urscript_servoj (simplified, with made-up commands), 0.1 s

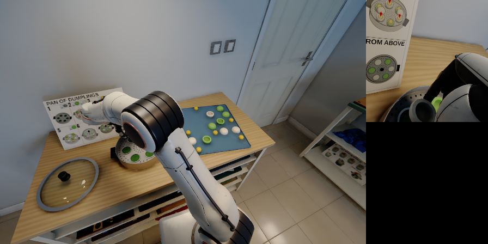R joints -35 32 88 -63 68 83, 661 273 108, 1 1 -100, 74 -68 0, 28, tips 21 32 177, 21 99 178, 9 63 96, -14 58 86, -31 57 78. Torso joints 528. Base. Camera 20 135 748, 69 -21 -70, -29 -96 0
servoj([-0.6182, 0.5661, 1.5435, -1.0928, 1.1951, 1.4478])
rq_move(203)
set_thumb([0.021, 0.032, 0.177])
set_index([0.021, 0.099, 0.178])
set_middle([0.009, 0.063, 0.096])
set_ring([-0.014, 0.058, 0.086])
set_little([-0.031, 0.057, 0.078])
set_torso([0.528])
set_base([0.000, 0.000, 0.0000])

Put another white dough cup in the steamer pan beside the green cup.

servoj([-0.6180, 0.5966, 1.5619, -1.1006, 1.1543, 1.5000])
rq_move(230)
set_thumb([0.021, 0.035, 0.176])
set_index([0.021, 0.097, 0.177])
set_middle([0.009, 0.062, 0.097])
set_little([-0.030, 0.057, 0.079])
